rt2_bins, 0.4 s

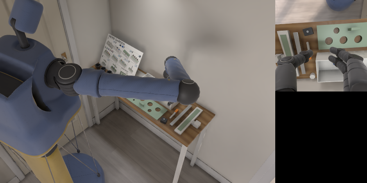R 592 -568 133, 1 1 -100, 37 93 1, 50, tips 0 -37 177, 15 36 179, -15 35 178. Base. Camera -536 -935 1441, 61 32 -72, 47 -88 0

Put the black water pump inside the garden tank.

0 72 106 102 126 128 163 170 128 128 128 128 128 128 128 128 128 128 128 128
